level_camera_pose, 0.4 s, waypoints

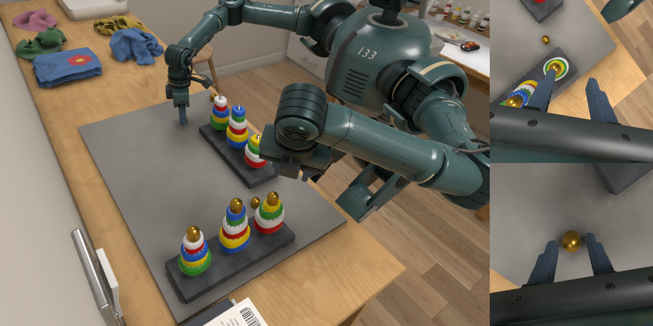R -162 665 906, 0 100 0, 15 0 -99, 39. L 116 444 450, 13 91 39, 95 0 -31, 43. Base. Camera 700, 4 69 72, 100 -6 0
R459666477500600500515500401039 L529611362513591539595500469043 B500500500

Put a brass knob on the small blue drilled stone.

R460669477500600500515500401000
